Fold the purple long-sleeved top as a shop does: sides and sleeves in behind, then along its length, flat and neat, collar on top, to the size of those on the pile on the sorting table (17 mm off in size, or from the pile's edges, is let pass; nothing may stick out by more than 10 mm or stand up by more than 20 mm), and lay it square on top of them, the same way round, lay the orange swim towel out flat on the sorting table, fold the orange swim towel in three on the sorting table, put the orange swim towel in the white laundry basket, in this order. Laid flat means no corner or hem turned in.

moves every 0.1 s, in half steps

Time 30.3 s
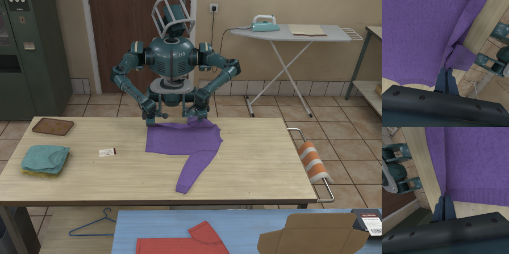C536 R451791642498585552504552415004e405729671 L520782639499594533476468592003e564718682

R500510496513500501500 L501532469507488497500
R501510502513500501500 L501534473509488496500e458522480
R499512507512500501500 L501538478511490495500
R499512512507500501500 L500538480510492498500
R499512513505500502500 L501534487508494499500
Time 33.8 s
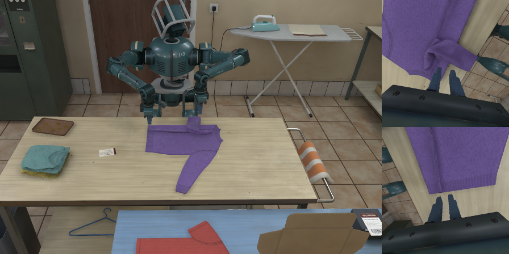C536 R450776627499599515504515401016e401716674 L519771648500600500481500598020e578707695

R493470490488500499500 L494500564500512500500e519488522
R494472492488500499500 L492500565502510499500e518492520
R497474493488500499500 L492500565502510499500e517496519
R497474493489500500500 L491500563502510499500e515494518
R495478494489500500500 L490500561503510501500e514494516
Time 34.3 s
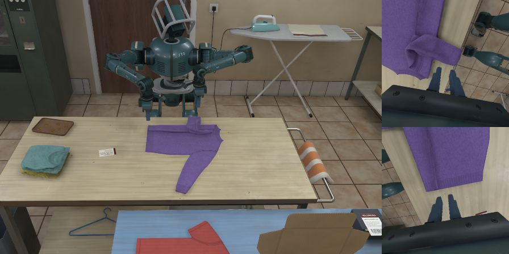C536 R449769624500600505504505400016e397712676 L517771665501600500491500600020e583705700

R495482494491500500500 L493502552503508501500
R497488497 L495500537500506500500
R497494499 L497500519
R499498498498500501500
R499500498
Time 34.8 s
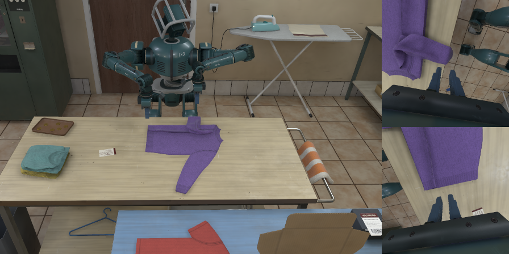C536 R448766624500600500504500400016e396710677 L516771674500600500495500600020e584704702

R500500500500500500500
L500500500500502500520
L498500501500508500500
L497502499500516500500
L496502495500526500500
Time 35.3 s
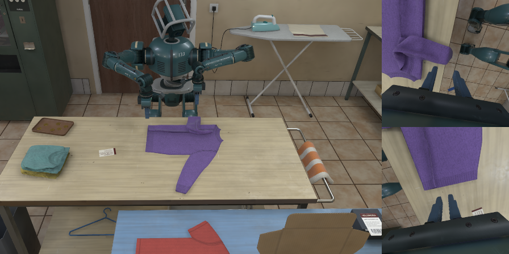C536 R448766624500600500504500400016e396710677 L516771674500600500501500600040e584704702

L495502494500532500500
L496504495500536500500
L496506495502536499500
L498508495500536500500e495504494
L497510493500536500500e496502495
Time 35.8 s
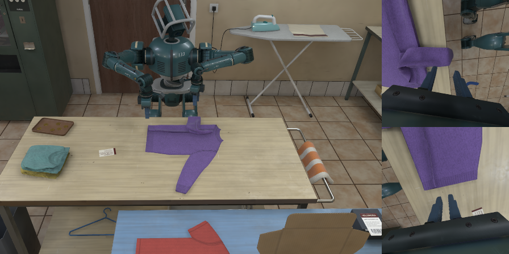C536 R448766624500600500504500400016e396710677 L515773672500600500532500595040e583706700

L496510495500538500500
L497512497500538500500
L497514497500536500500
L497516497500536500500
L496516495500536500500
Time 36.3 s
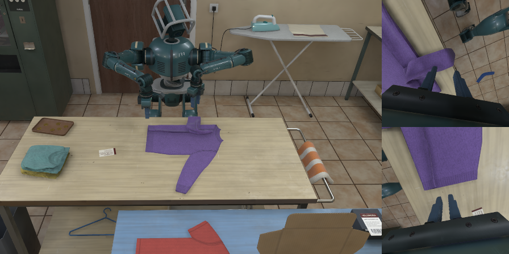C536 R448766624500600500504500400016e396710677 L514775671500600500559500581040e583709698

L498516496500536500500
L498518496500536500500
L499520498500536500500e498508495
L497522499500536500500e498506495
L497524499500536500500
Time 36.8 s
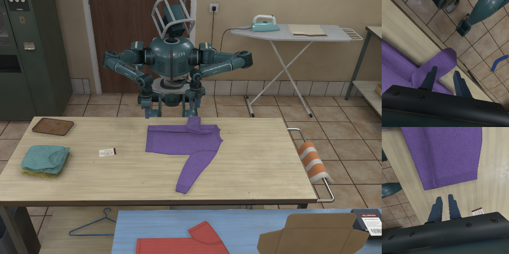C536 R448766624500600500504500400016e396710677 L513780670500600500582500557040e582712696

L499524498500536500500
L499524498500536500500
L499526498500538500500
L499528498500536500500
L500534500500534500500
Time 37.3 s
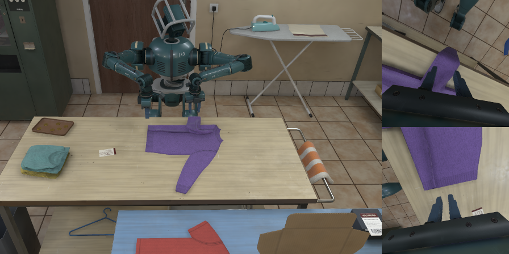C536 R448766624500600500504500400016e396710677 L513788670500600500597500523040e582716694

L500538500500532500500e497514493
L500536500500524500500
L500530500500514500500
L500526500500506500500
L500522500
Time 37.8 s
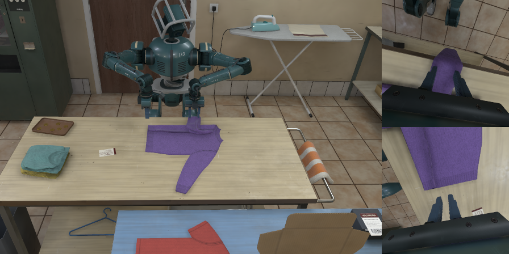C536 R448766624500600500504500400016e396710677 L513796670500600500600500504040e581720692

L500516500
L500512500
hold
L500504500
hold
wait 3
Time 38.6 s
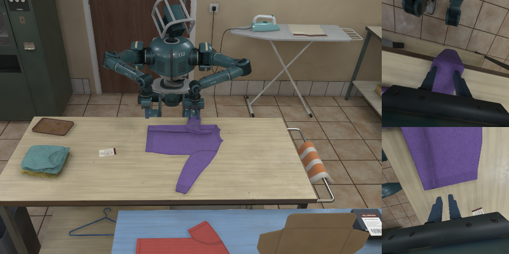C536 R448766624500600500504500400016e396710677 L513799670500600500600500504040e581721692

L500504500500500500492
hold
L502504499500500500492
hold
L501504502500500500492
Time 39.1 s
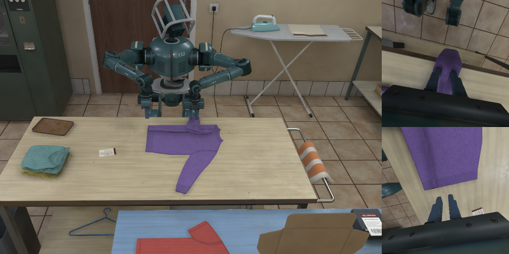C536 R448766624500600500504500400016e396710677 L513799670500600499600500504026e581722692

hold
L501504502502500499492
hold
L502504499500500500496
hold
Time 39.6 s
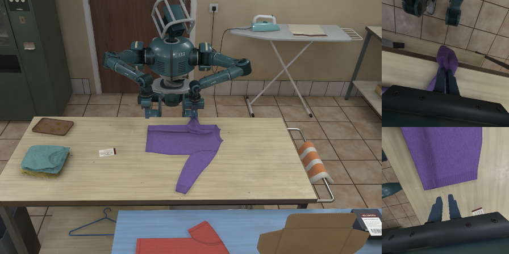C536 R448766624500600500504500400016e396710677 L513799670500600499600500504005e581722692

L500504500500500500497
hold
hold
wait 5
R492500497 L501492497502496499500
R482500495 L498480496502494499500
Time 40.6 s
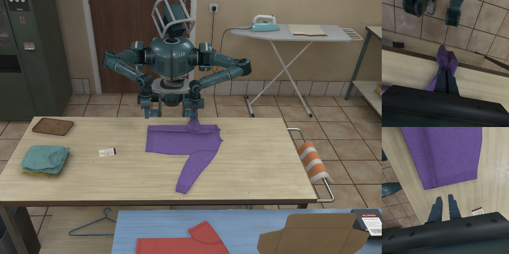C536 R447766623500600500504500400016e396710677 L513798670500600500600500505004e581721692

R470500492e485496507 L493464490500490500500
R463500490 L492454486500486500500
R462500489 L487458482500480500500
R465502490 L483470481500476500500e481478491
R469502490 L478480481500474500500
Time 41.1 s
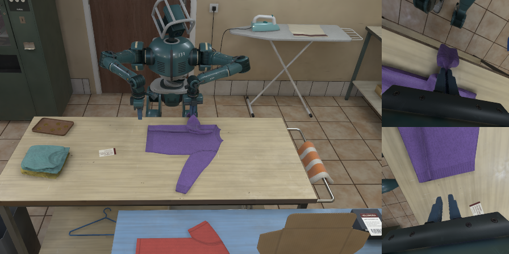C536 R438766621500600500504500400016e391710679 L509788666500600500598500521004e578717691

R472500491 L474484481500472500500
R474500492 L472486482500470500500
R477500493 L468488482498470501500
R477500493 L465490481498472501500
R480500494 L466492478500472500500
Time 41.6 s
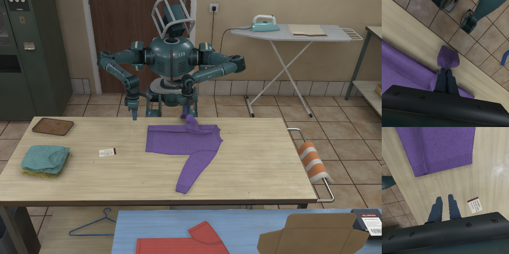C536 R431766619500600500504500400016e388711680 L501785661500600500589500546004e571714687

R482500495 L468494477500472500500
R485500496 L468494477500472500500
R487500495 L470494476498470501500e466488487
R491500495 L471496476498470501500
R492500497 L472496473500472500500
